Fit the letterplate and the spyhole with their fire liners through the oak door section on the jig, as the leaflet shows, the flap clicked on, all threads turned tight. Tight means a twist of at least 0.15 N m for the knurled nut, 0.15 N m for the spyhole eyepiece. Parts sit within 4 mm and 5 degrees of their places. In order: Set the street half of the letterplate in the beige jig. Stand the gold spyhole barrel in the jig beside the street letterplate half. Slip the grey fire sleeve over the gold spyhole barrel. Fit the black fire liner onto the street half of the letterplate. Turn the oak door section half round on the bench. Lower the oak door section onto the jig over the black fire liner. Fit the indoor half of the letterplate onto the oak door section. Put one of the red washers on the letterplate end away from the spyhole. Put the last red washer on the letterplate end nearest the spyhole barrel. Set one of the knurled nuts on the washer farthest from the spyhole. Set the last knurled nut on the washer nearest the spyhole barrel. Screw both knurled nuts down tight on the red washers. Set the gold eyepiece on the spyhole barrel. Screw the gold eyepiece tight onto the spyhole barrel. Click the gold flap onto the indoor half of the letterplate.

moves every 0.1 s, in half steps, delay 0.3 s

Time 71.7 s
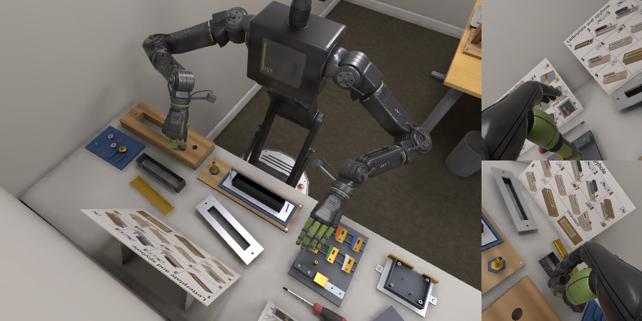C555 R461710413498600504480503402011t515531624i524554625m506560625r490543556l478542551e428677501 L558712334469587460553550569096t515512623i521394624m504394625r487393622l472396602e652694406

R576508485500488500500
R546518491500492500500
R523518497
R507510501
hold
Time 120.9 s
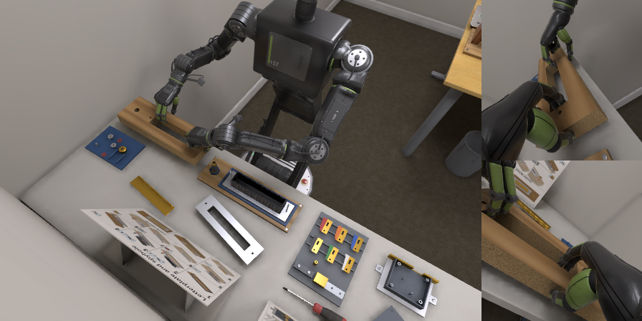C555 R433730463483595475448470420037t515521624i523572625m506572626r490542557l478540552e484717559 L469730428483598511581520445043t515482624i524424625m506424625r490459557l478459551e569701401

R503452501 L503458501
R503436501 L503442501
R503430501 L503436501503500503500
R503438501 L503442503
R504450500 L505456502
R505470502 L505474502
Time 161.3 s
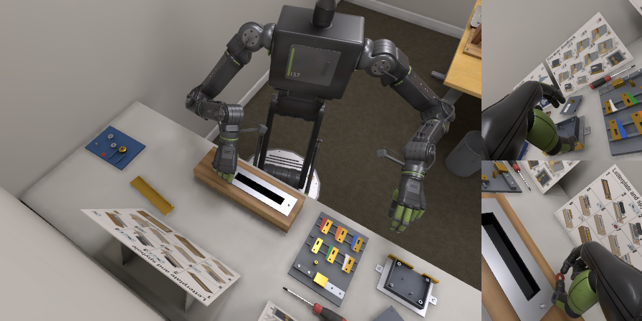C555 R502720385499600501490501401005t518532607i518559608m506545565r490542558l478541553e469711463 L624711344484587453528550582060t515491624i523415626m506415625r490460566l478461559e688697442

R596500455500476500500
R596500455497476499500
R593502457497476499500e550484449
R586504462497478499500e533470449
R560512473499484498500e518476466
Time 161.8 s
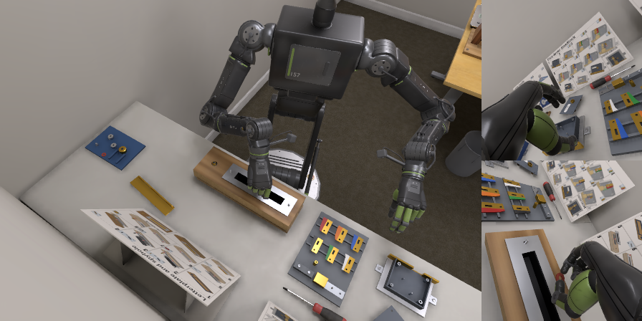C555 R529721372499600501513501401005t518532607i518559608m506545565r490542558l478541553e484711445 L624711344484587453528550582060t515491624i523415626m506415625r490460566l478461559e688697442

R533520486499492498500
R512516497
R503504501
hold
hold
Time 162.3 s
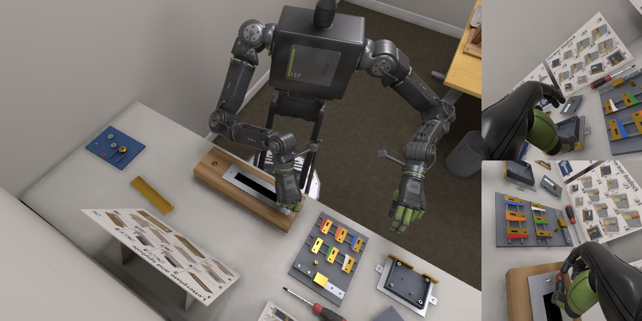C555 R549724363499600500529501404005t518532607i518559608m506545565r490542558l478541553e493707435 L624711344484587453528550582060t515491624i523415626m506415625r490460566l478461559e688697442

hold
hold
R495498504
R493498505
hold
hold
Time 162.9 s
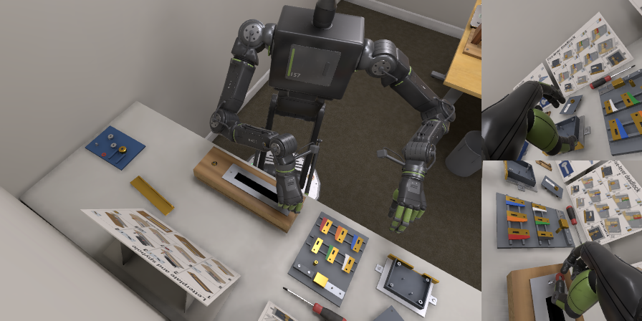C555 R549725363500600500529500404005t518532607i518559608m506545565r490542558l478541553e493707435 L624711344484587453528550582060t515491624i523415626m506415625r490460566l478461559e688697442

hold
R502508504
R503518507497498499500
R501518508
R498514505
R499510503t499503499i501494497m500500499l500500499
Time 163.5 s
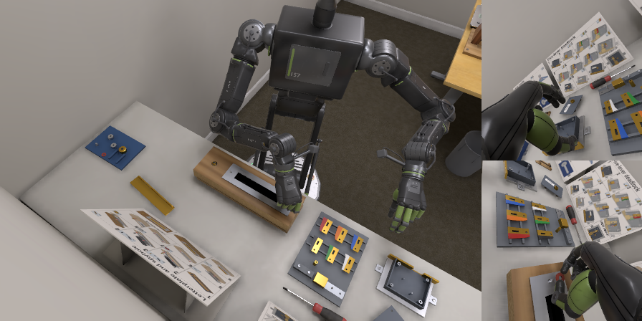C555 R549726363500600500529500404005t518532607i518559608m506545565r490542558l478541553e493707436 L624711344484587453528550582060t515491624i523415626m506415625r490460566l478461559e688697442

R499510503
R499514503
R499514503
R499508503
R499502503
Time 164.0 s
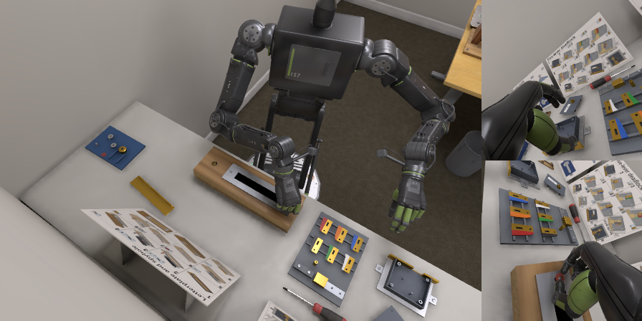C555 R549730364500600499530499405005t518532607i518559608m506545564r490542557l478541552e492710438 L624711344484587453528550582060t515491624i523415626m506415625r490460566l478461559e688697442

hold
hold
Rt500502499i501497499
Rt500500501i500499500
Rt500498500i500502500
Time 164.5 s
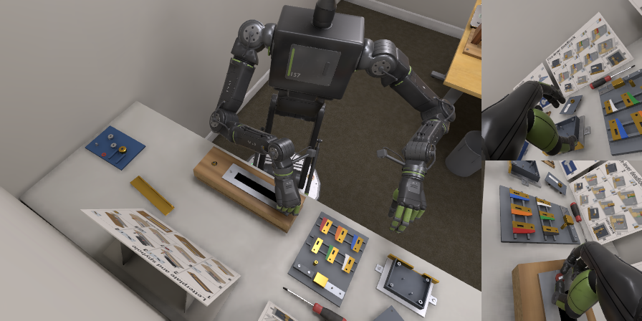C555 R549732364500600499530499405005t518532607i518559608m507545564r490542557l478541552e492710439 L624711344484587453528550582060t515491624i523415626m506415625r490460566l478461559e688697442

Rt500495500i499504500
Rt499489500i499512500m500499502r500500502l500500501
Rt499489500i498512500m500499505r500500503l501498503
Rt499490500i499511500m500499507r500498506l500499503
Rt499494499i499506499m500500506l501498503
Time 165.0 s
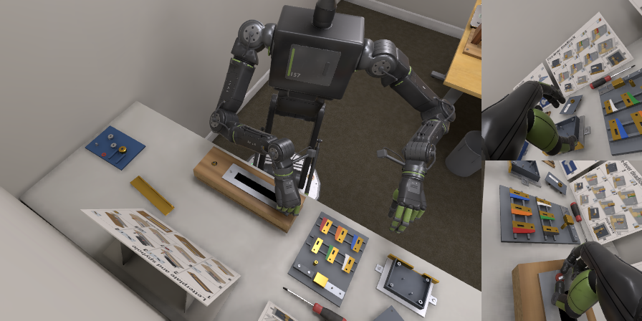C555 R549732364500600499530499405008t518530607i518560608m506545564r490542557l478541552e492710439 L624711344484587453528550582060t515491624i523415626m506415625r490460566l478461559e688697442

Ri500500499m500500505l501498503
Rt500499499i500497500r500500502l501499503
R497484503t500501500r500500502
R495462504t501501500r500500502
R476452510496506500500t500504500l500500501
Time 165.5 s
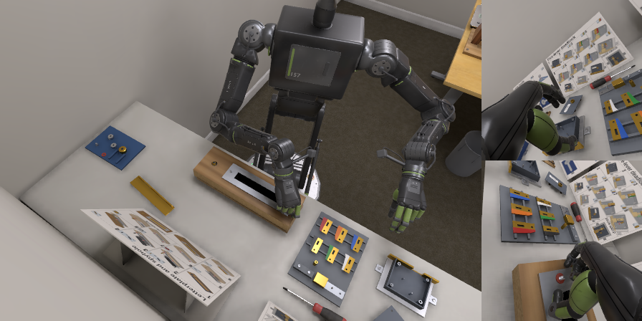C555 R549732364500600499530499405026t516518606i517574607m507543573r490540564l479539556e492710439 L624711344484587453528550582060t515491624i523415626m506415625r490460566l478461559e688697442

R442458522490516502500l500500501
R414472532486522502500t500503500
R403486538483524501500
R400494540484524502500
R399494538484524502500
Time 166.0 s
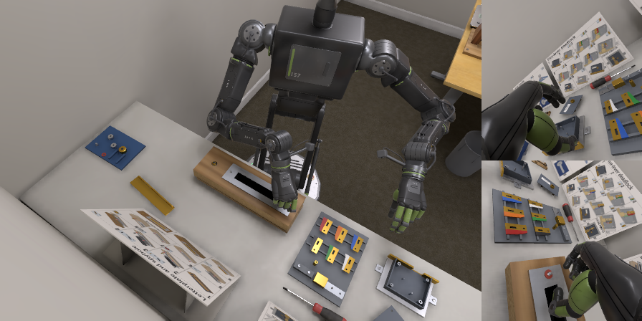C555 R544724366499600495524496403021t516521606i517571607m506543574r490540566l479539559e488709440 L624711343484587453528550582060t515491624i523415626m506415625r490460566l478461559e688697442

R399494538484526502500
R400494540484526502500
R400496540484526502500e445490581
R399496538484526502500
R399498538486526502500
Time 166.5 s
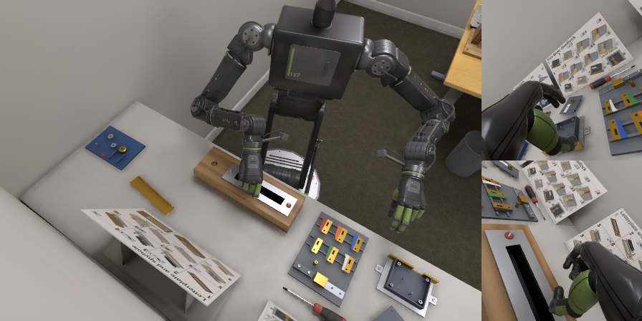C555 R516722375494598480502480402020t517522606i517571607m506543574r490540566l479539559e472712459 L624711344484587453528550582060t515491624i523415626m506415625r490460566l478461559e688697442

R399498538487524501500
R400498535489524500500
R400500535489526500500
R399502538491528499500
R399502538495526498500
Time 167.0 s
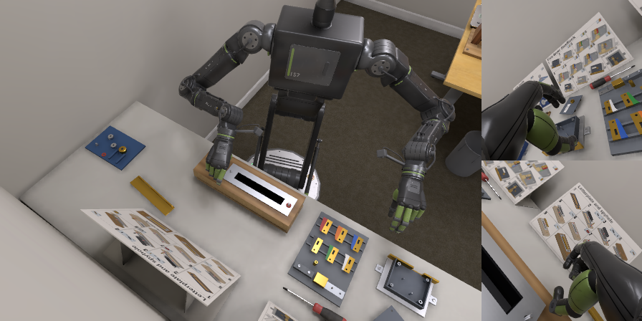C555 R489721385487594469479467408020t517522606i517571607m506543574r490540566l479539559e459708482 L624711344484587453528550582060t515491624i523415626m506415625r490460566l478461559e688697442

R400504535497526497500e475454554
R398506536498526496500e479454548
R400506535500526496500e485462541
R400506535501526493500e487464536
R398506536503526492500
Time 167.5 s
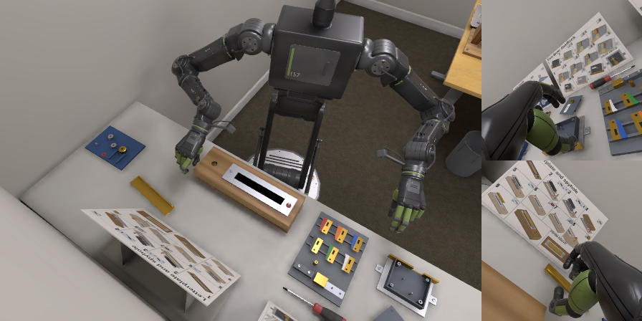C555 R461722394480592467457461418020t517522606i517571607m506543574r490540566l479539559e451698501 L624711344484587453528550582060t515491624i523415626m506415625r490460566l478461559e688697442

R398508536505526491500
R400510535505526491500
R400510535507526491500
R398512536511526489500e488474498
R399512534512526488500e485472491
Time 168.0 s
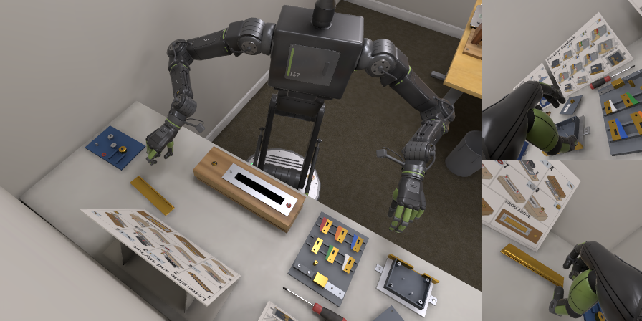C555 R433724403480594473436467430020t517522606i517571607m506543574r490540566l479539559e448688510 L623711344484587453528550582060t515491624i523415626m506415625r490460566l478461559e688697442

R399510534510526487500e487476484
R400512535510526487500e488482477
R400512535510526487500e489488470
R399510534512526486500
R401510533512526488500
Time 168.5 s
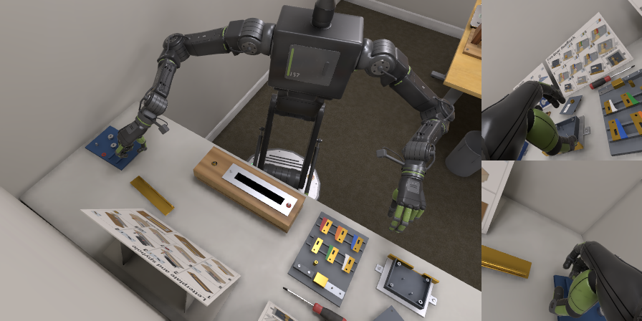C555 R406728413486598486418480446020t517522606i517571607m506543574r490540566l479539559e445681509 L623711344484587453529550582060t515491624i523415626m506415625r490460566l478461559e688697442

R405512531511524489500
R426516525507518491500
R457526516505512496500
R484524509504506500500
R497510503
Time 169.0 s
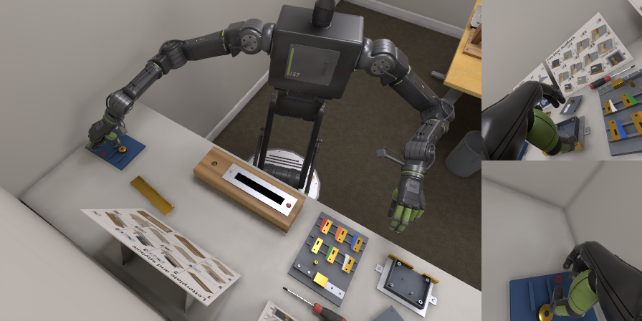C555 R378732422497600497406497466020t517522606i517571607m506543574r490540566l479539559e443682497 L623711344484587453529550582060t515491624i523415626m506415625r490460566l478461559e688697442

hold
R503498501
hold
hold
hold
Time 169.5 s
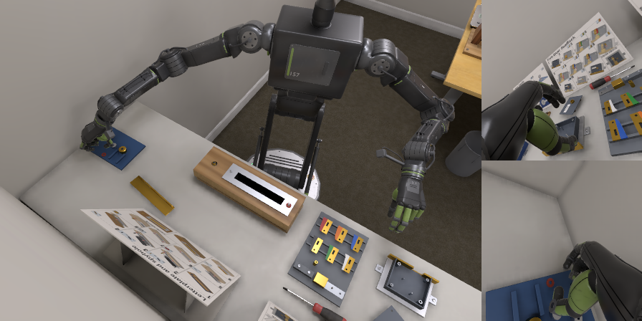C555 R372736424500600500404500471020t517522606i517571607m506543574r490540566l479539559e444685491 L623711344484587453529550582060t515491624i523415626m506415625r490460566l478461559e688696442

R504496500
hold
hold
R503496501
hold
R503498501t500503500i500497500
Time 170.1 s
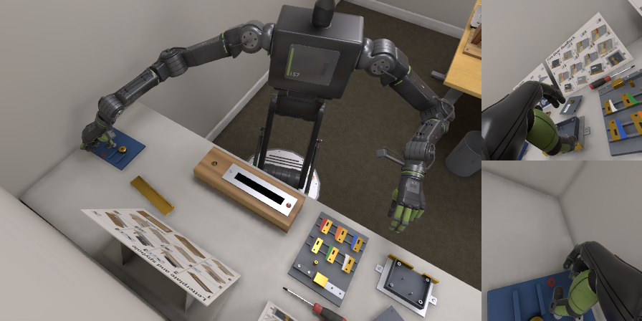C555 R373737424500600500404500471020t517522606i517571607m506543574r490540566l479539559e444685491 L623711344484587453529550582060t515491624i523415626m506415625r490460566l478461559e688696442

R502512504500508500500t501504499i501495499m500500499r500500499
R500528504497518499500t500503500i500498500m500500501r500499500
R500536504497522499500t501505499i501495498m500500499r500500499l500501500
R500538504500520500500t500500501i500501501m500500501r500500501l500500501
R502532504501514502500
R501522502
R501510502500502500500t500499500
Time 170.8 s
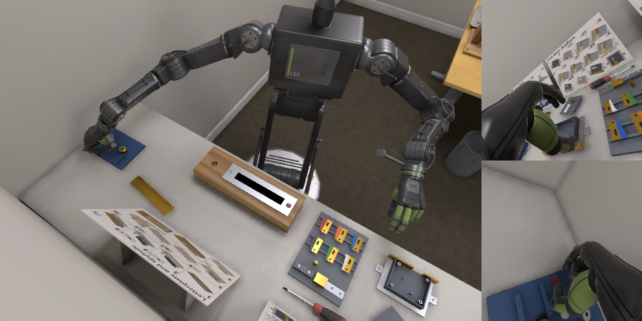C555 R372743425501600499401501483012t517528606i518566606m507543574r490540566l478539559e446689487 L623711344484587453529550582060t515491624i523415626m506415625r490460566l478461559e688696442

R503510503
hold
hold
R504504500
R506500500
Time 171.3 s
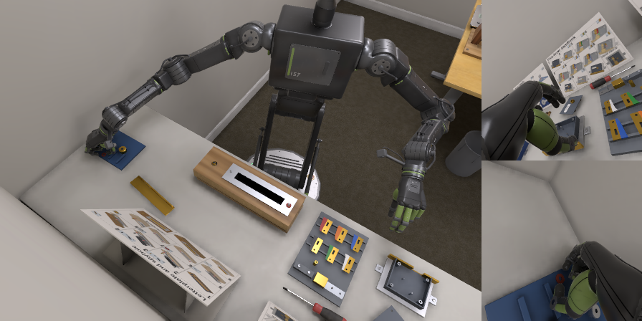C555 R372747425501600499401501488015t517526606i517568608m506543575r490540567l478539560e446690486 L624711344484587453528550582060t515491624i523415626m506415625r490460566l478461559e688696442

Rt501498501
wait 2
Rt501503501i500495500
hold
Rt501503501i501495500
Rt501503500i501495500
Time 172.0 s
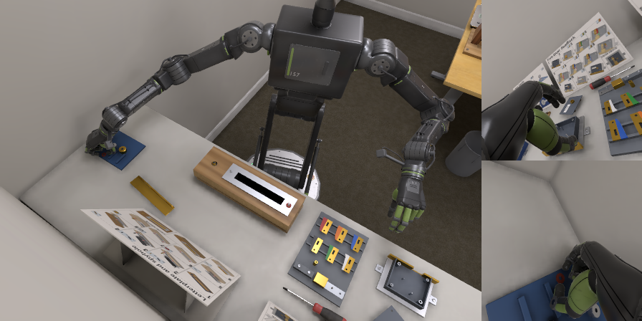C555 R372747425501600500401501488014t517527606i517568608m506543575r490540567l478539560e446690486 L623711344484587453529550582060t515491624i523415626m506415625r490460566l478461559e688697442

R501500502t501503500i501495500
Rt500499500i500495500
Rt500497500i500495500
Ri500495500
Ri501495499
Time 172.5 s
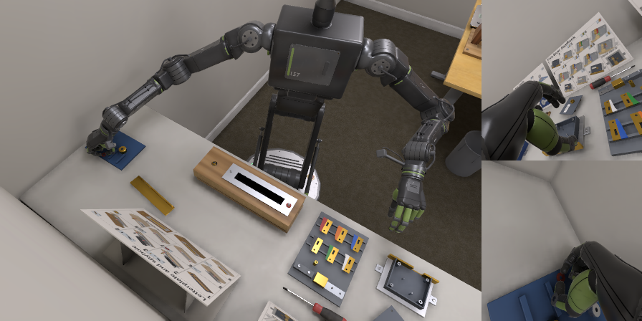C555 R373747425501600500401501488006t517531607i519559608m507543575r490540567l478539560e446690486 L623711344484587453528550582060t515491624i523415626m506415625r490460566l478461559e688697442

Rt501500500i500499499r500500499
Rt501503499i501498498m500500498r500500498l501501499
Rt501504499i501497498m500500497r500500497l501500497
Rm500500497r500500497l501500497
Rt500503500i500498500m500500497r500500497l501500497
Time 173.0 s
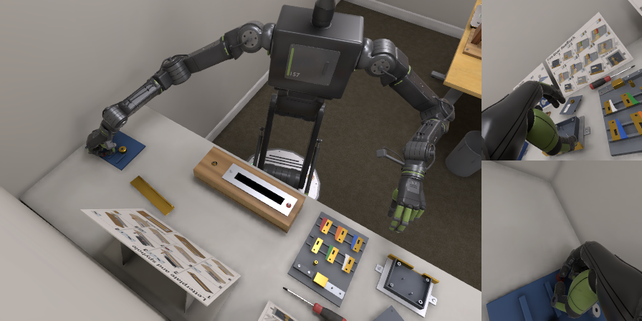C555 R372747425501600500401501488004t517530606i519554607m507543575r490540566l478539560e446690486 L623711344484587453529550582060t515491624i523415626m506415625r490460566l478461559e688696442

Ri500498500m500500497r500500497l501500497
Rt500502500i500498500m500500497r500500497
Rt500503500i500497500m500500497r500500497l500500498
Rm500500497r500501498l500501498
R503494501t500504499m500500497r500501498
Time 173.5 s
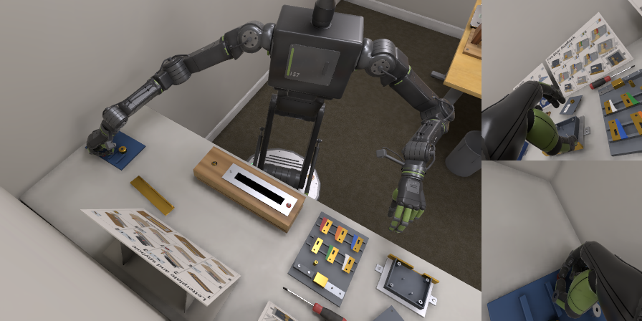C555 R373747425501600500401501488000t518535605i520550606m507543569r490540561l479539555e446690486 L623711344484587453529550582060t515491624i523415626m506415625r490460566l478461559e688696442

R503488501t500502500i500501500m500501498r500501499l500501499
R501480502t500502500i500501500m500501500r499501500l500501500
R501476502m500500501l500500501
R503474501m500500502r500501501
R503470501t500503499i500497499
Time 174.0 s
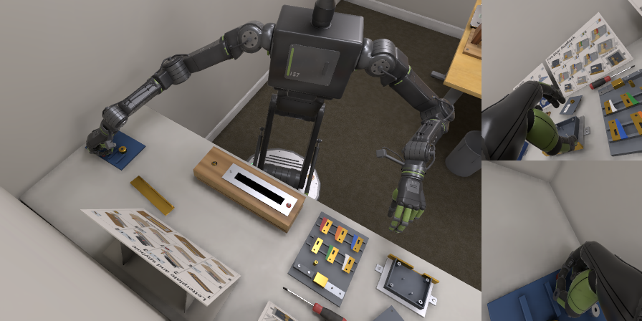C555 R373746425500600500401500488000t518537606i520549607m507544565r490541558l479540553e446690487 L623711344484587453529550582060t515491624i523415626m506415625r490460566l478461559e688696442

R503474501t500503498m500500499r500501499
Rt500501499i500499499l500501499
R501494502m499500500r499500500l500501500
Rr500499501l500500501
Ri500499500m500500502
